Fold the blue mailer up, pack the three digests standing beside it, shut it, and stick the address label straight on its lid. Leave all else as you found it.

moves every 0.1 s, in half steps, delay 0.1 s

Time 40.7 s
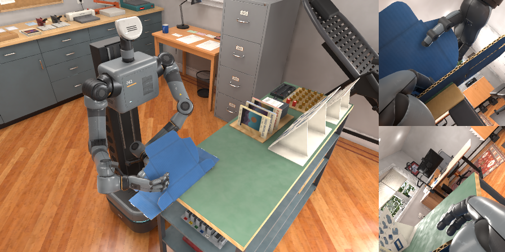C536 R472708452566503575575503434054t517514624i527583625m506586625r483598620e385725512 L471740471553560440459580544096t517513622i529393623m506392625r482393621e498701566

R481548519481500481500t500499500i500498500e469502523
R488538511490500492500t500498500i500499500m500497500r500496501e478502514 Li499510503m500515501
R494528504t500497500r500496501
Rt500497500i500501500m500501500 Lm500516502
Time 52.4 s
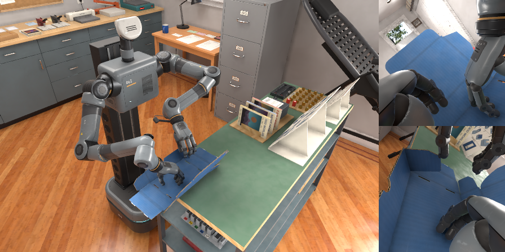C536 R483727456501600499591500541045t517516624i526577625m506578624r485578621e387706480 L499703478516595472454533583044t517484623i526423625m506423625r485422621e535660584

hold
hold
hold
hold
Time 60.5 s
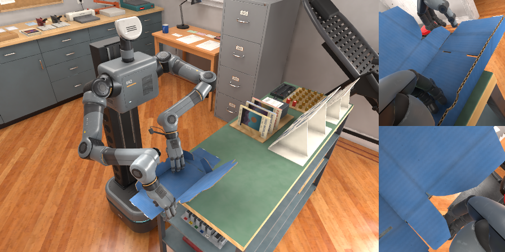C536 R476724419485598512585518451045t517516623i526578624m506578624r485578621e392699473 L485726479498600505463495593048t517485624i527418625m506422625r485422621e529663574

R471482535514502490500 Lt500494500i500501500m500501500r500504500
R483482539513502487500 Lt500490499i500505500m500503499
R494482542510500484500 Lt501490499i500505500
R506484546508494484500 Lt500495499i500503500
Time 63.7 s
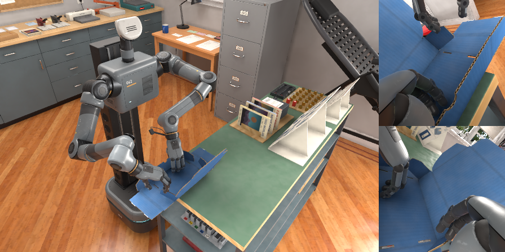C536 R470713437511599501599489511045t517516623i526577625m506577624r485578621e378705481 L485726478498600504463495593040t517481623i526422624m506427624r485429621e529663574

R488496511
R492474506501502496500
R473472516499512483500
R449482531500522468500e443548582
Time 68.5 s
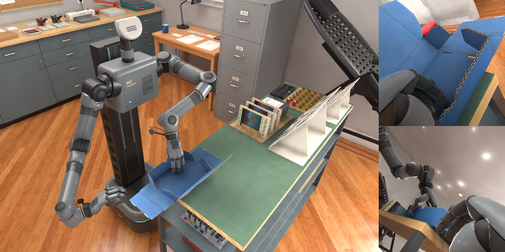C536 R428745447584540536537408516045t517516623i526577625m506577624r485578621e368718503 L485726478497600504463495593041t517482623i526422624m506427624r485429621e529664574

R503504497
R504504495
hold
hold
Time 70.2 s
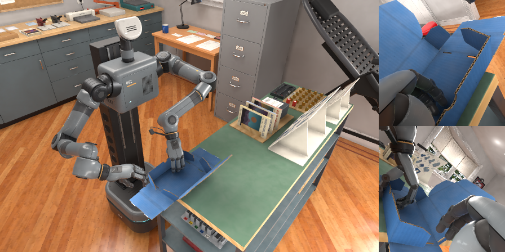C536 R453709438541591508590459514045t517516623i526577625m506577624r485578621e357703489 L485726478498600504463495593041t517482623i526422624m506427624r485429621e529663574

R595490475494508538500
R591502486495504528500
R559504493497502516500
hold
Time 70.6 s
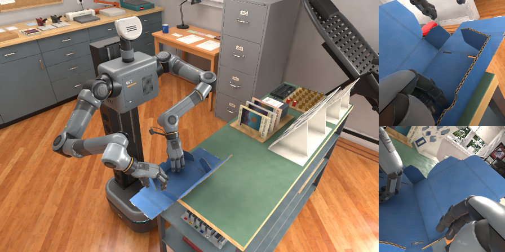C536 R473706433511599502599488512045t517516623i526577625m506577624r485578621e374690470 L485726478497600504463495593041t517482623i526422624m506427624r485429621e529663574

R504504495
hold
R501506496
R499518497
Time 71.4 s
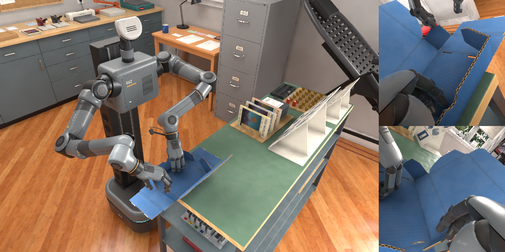C536 R472711434511599501599489511045t517516623i526577625m506577624r485578621e371692473 L485726478498600504463495593041t517482623i526422624m506427624r485429621e529663574

R483524513m500501501
R482524515
R485522514m500502501
R493516508m500502501
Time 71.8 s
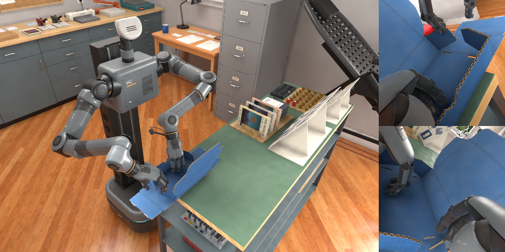C536 R468715437511599501599489511044t517516623i526577625m506576624r485578621e367694475 L485726478498600504463495593041t517482623i526422624m506427624r485429621e529664574

R500508500
R507498492
R513492487m500502500
R515488486
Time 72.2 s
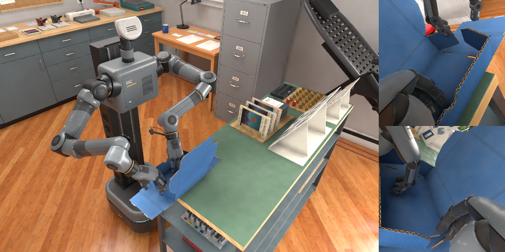C536 R467715438511599501599489511045t517516623i526577625m506577625r485578621e366694475 L485726478498600504463495593041t517482623i526422624m506427624r485429621e529664574

R515490488
R515490488
R515492488m500499500
R513492487
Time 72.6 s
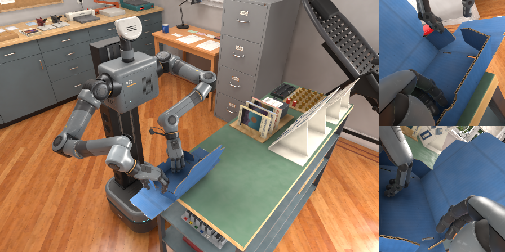C536 R470713436511599501599489511046t517516623i526577625m506579625r485578621e369692473 L485726478498600504463495593041t517482623i526422624m506427624r485429621e529664574

R512494489
R510492491
R507490492
R497480497501500496500
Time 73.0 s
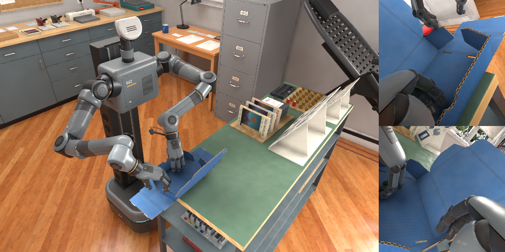C536 R472711434511599501599489511045t517516623i526577625m506578625r485578621e371692472 L485726478497600504463495593041t517482623i526422624m506427624r485429621e529663574

R480474502501498490500
R447492514505494472500
R416516522508492456500
R399530525509490448500
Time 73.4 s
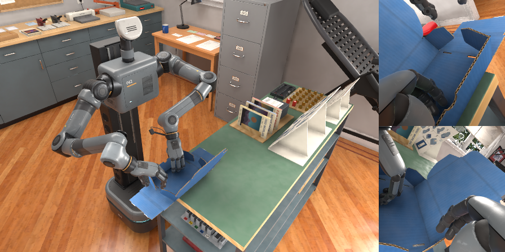C536 R467707436521598503597479513045t517516623i526577625m506578625r485578621e365694476 L485726478497600504463495593041t517482623i526422624m506427624r485429621e529663574

R397534522509490448500
R402540522511490449500
R408550522511490449500
R420566517512486451500
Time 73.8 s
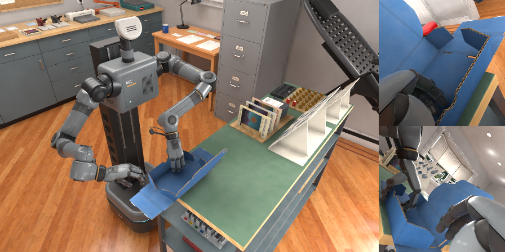C536 R443713442560579513577439516045t517516623i526577625m506578625r485578621e352710504 L485726478497600504463495593041t517482623i526422624m506427624r485429621e529664574

R432584513513484454500
R447592507514482458500
R458598507515482463500
R476606502512484470500
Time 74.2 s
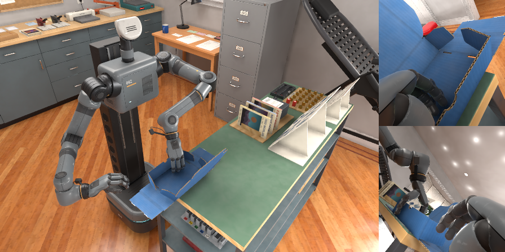C536 R430729446580553527550415517045t517516623i526577625m506578625r485578621e360717508 L485726478498600504463495593041t517482623i526422624m506427624r485429621e529664574

R496602499509488480500
R507564498505492491500
R504524499
R503504499499498502500
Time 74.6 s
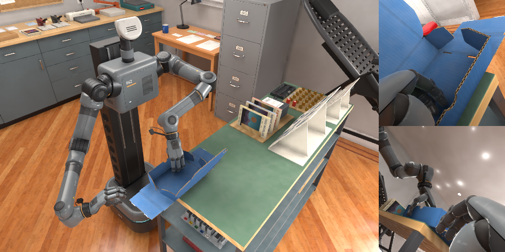C536 R428745446585540535537408515045t517516623i526577625m506578625r485578621e368717502 L485726478497600504463495593041t517482623i526422624m506427624r485429621e529663574

R503502499
hold
R508502494
R536502470
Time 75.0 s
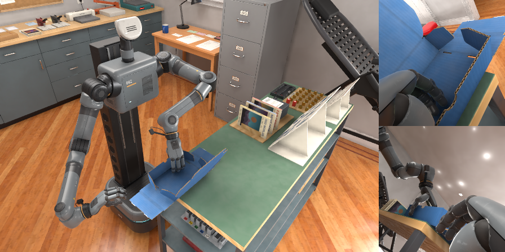C536 R428745446584541535537409516045t517516623i526577625m506578625r485578621e368717502 L485726478497600504463495593041t517482623i526422624m506427624r485429621e529664574

R563502445500502500500
R575500435
R569494439
R550478458
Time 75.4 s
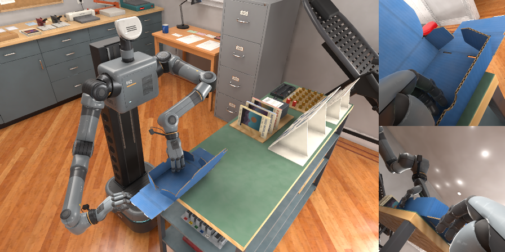C536 R440745435585540535537408516045t517516623i526577625m506577625r485578621e381712488 L486726478498600504463495593041t517482623i526422624m506427624r485429621e529663574

R530464474499498502500
R515452488499496502500
R510444495500494500500e484500505
R513438506502490501500m500501500e484500505
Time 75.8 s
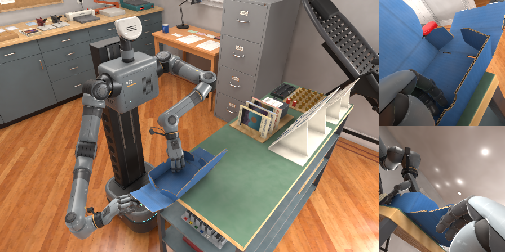C536 R446736431584541537537409517045t517516623i526577625m506577625r485578621e381711486 L486726478498600504463495593041t517482623i526422624m506427624r485429621e529664574

R519432513500486500500
R531434521500480500500
R541436529499476502500
R551444536499474504500m500502500
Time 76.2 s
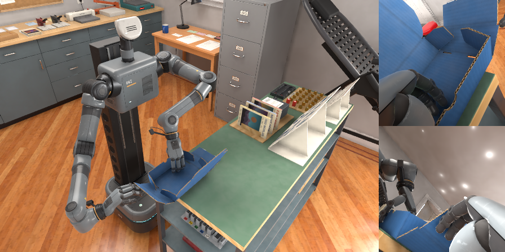C536 R449723434579541545536409520044t517516623i526577625m506577624r485578621e380711486 L486726478498600504463495593041t517482623i526422624m506427624r485429621e529663574

R557454543496474505500m500501500 L502528507511500504500
R561468546492476510500 L505526504518500510500
R559482545489482515500i500503500m500499500 L508524503523500518500
R546494532482490521500 L508522503526498522500
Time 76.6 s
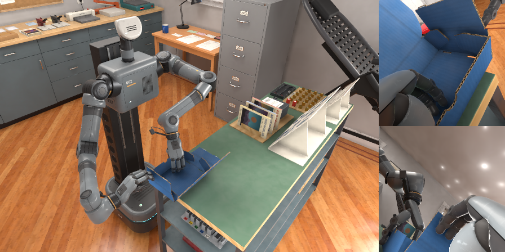C536 R462712446565549558536413532044t517516623i526576624m506578624r485578621e385710485 L486726478493599508463490592040t517482623i526422624m506427624r485429621e529663573

R532502519477496524500i500504501e486490491 L508522503528498522500
R521504513477500526500 L508520503528500522500
R518506510476500528500i500504501 L507520504526500522500
R516508508475500530500i500503500 L504522506520500515500
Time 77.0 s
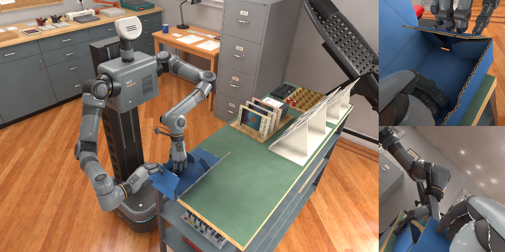C536 R467712450553568550550427547045t517516623i526578625m506577624r485578621e382708483 L487725477479595522466472590042t518483624i526423624m506428624r485429621e528662571

R515508507474502527500
R513508506474502527500
R511510506474500527500
R511512504476500528500i500499500m500501501
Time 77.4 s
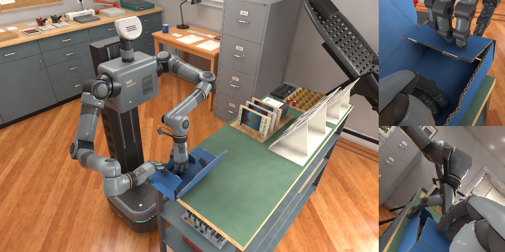C536 R468714451540584537561446558046t517516623i527580625m506577624r485578621e380705480 L487725477475594524467468589043t518484624i526423624m506428624r485429621e527662571

R511514504475500530500i500498500
R511516504475500530500
R511522504473500529500i500498500m500502502
R509528503473500529500m500503502
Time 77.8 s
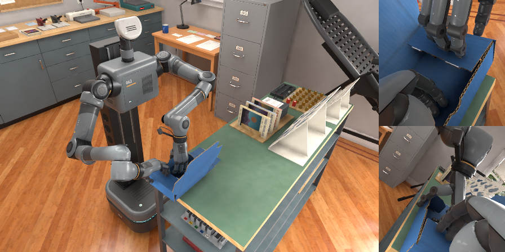C536 R469715452519597517570474567044t517516623i526578625m506575623r485578621e380700476 L487725477475594524467468589043t518484624i526422624m506427624r485429621e527662571

R508532501478502528500m500505503
R505532497487502521500m500506504
R504534495m500508504
Rm500509505
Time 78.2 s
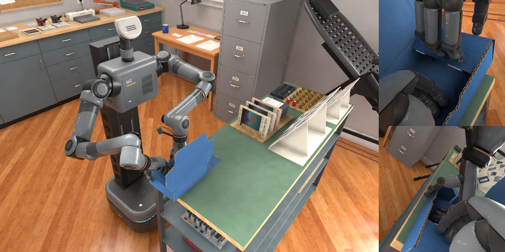C536 R470715453507600504573492568043t517516623i526577624m506573622r485578621e380697474 L487724478475594524467468589042t518482624i527421624m506427624r485429621e527662571

Rm500510505
Rm500511505 L502522507
Rm500512506 L501500509509502503500
Rm500513506 L501470509e504474499
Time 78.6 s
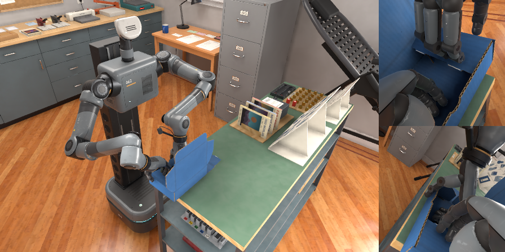C536 R470715453507600504572492568043t517516623i526577624m506573622r485578621e381698474 L487724478475594525467467588042t518482623i527420625m506427625r485429621e528662571

Rm500514506 L501432503t499502500i500502500m500496500r499493500
Rm500516506 L502412501504502501500i500501500
Rm500517506 L512426502498510499500
Rm500518506 L530446504492522497500
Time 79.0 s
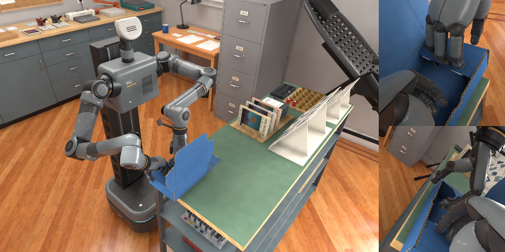C536 R470715453507600504572492569043t517516623i526577625m506573622r485578621e380698474 L486712480475593528468465588043t517483623i526422625m506424625r485424621e529655572

L550474508486536497500t500501500
Rm500518506 L565498514480546495500
L570510517477550494500e529506563
Rm500519506 L570510517477550492500e525506563
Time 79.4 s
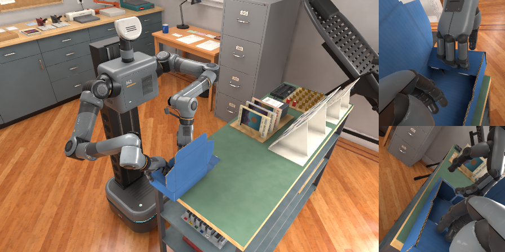C536 R470715453507600504572492568043t517516623i526578625m506574623r485578621e380698474 L497704484486597521495478597045t517484623i526423625m506423625r485422621e535654584

L571510515479550493500
L573512516479552493500
Rm500519505 L568514517479548495500
L559518514480542495500
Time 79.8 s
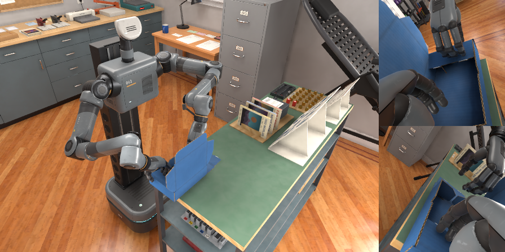C536 R470715453507600504573492568044t517516623i526578625m506575623r485578621e380698474 L512706488497600507531494595045t517484623i526423625m506423625r485422621e539657596

Rm500520505 L535530508489526496500
L514538503496510499500
Rm500509503 L501528498
Rm500491499
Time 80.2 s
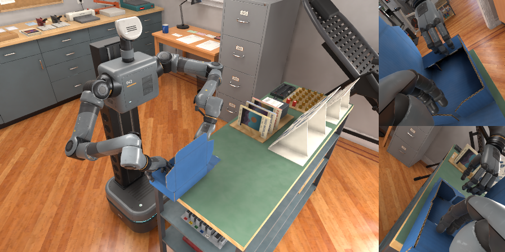C536 R470715453507600505572492568052t517516623i526577624m506592628r485578621e381698474 L518710491500600499546501589045t517484623i526423625m506423625r485422621e539660599

Ri500501502m500486498
Rm500487497
Rm500486496 L504504495
Rt500503500i500501501m500498497
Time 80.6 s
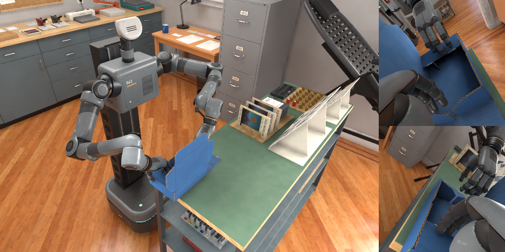C536 R471715453506600506572492568048t517516623i526575624m506585626r485578621e381698473 L517711491500600499546501589045t517484623i526423625m506423625r485422621e539661599

Rt501509499i500498500m500500498 L503504492
Rt500499500i500502500m500496500 L501506492
Rm500495501
Ri500501501
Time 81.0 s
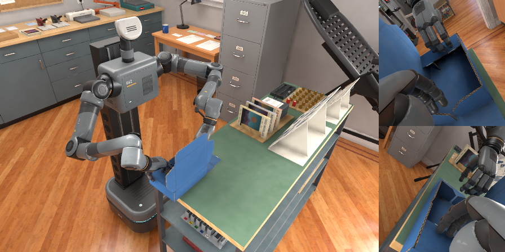C536 R470715453506600506573491568045t517518623i526577624m506582624r485578621e381698473 L517712491500600500546500589045t517484623i526423625m506423625r485422621e539661599

Rm500495500
Ri500503502m500495501
Rm500494501 L503510497
L502520501
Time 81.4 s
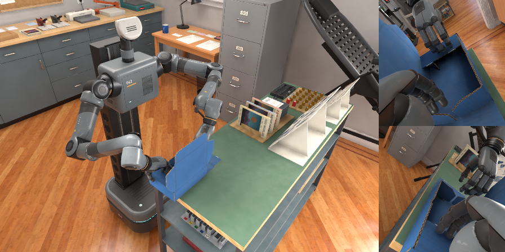C536 R471715453507600505572491568046t517516623i526576624m506581625r485578621e381698473 L517712491500600500546500589045t517484623i526423625m506423625r485422621e539661599

Ri500504501m500493500 L502524501502500501500
L503522497
R496528492501500503500m500492499 L502516494
R496516492508500496500i500505501
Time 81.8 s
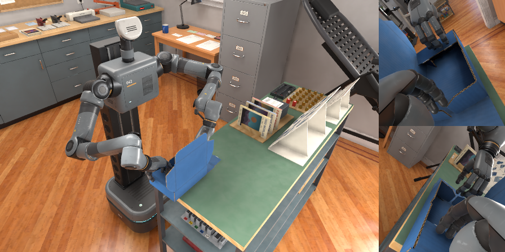C536 R471715453508599506572490569046t517516623i526576625m506581625r485578621e381698474 L517716492500600500546500589045t517484623i526423625m506423625r485422621e539663600

R496502494512502489500i500505501m500491499
R496486494513502486500i500501500
R496480499513500487500t500501500i500498499 L500502500
R498488499t500502500 Lm500499500
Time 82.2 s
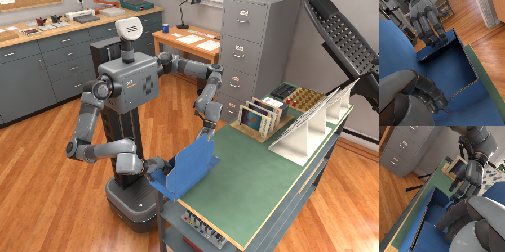C536 R470713453518597516571476567045t517515623i526579625m506573624r485578621e380700475 L517716491500600500546500589045t517484623i526423625m506423625r485422621e539663600

R500502500496500505500m500499500
R502512501489500513500t500501500i500499500m500502500
R502518501486500516500m500503500
R502524501487500514500
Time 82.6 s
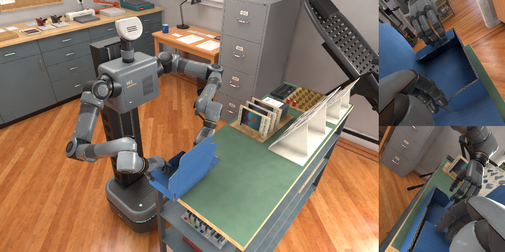C536 R470714453512599512572483568044t517516623i526578625m506574624r485578621e380699475 L517716491500600500546500589045t517484623i526423625m506422624r485422621e539663600

R502526501490500511500m500502501
R500526500491500508500m500502501
R500520500494500506500m500503501
R500512500
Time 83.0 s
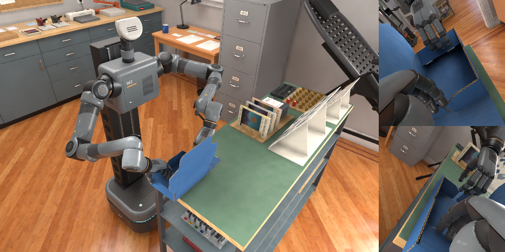C536 R470719453504600504572494569045t517516623i526577625m506577625r485578621e380698474 L517716491500600500545500589045t517484623i526423625m506423624r485422621e539663600

hold
hold
hold
R504512493496500505500t500505500i500495500r500495500
R508520488493498508500
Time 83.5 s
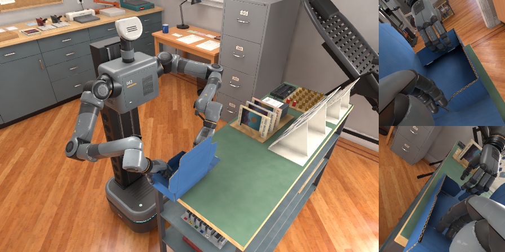C536 R470720452503600503572495569045t517516623i526577625m506578625r485578621e381698474 L517716491500600500545500589045t517484623i526423625m506422624r485422621e539663600

R511522485494496506500t500505500i500495500r500495500
R510522484497496501500t500504500i500501500r500501500
R510518482500496500500t501506499i500497499m500498499r500499500
R511518480500496500500t500505499
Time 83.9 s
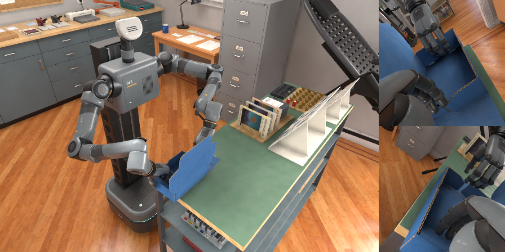C536 R472724449500600500571500571039t517521623i526574625m506578625r485574621e384697472 L517716491500600500545500589045t517484623i526423625m506422624r485422621e539663600

R511512480i500495499m500497499r500499500
R510510482t500504500i500496500m500498500r500498500
R511506485t500504500m500498500
R511502485t501505499i500497500m500498500
